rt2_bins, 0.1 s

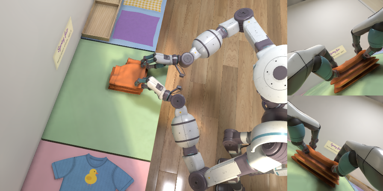R 781 -280 830, 80 18 -58, 56 13 82, 2, tips 21 45 153, 25 69 155, 7 67 156. L 785 -146 833, 79 -21 -57, -56 14 -82, 2, tips 22 -42 154, 29 -65 156, 7 -65 155. Base. Camera 654 874 2389, 5 -52 -85, -98 -19 6

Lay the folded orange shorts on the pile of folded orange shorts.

0 127 129 128 128 128 127 255 128 128 128 128 128 128 128 128 128 128 128 128 128 129 127 255 128 128 128 128 128 128 128 128 128 128 128 128
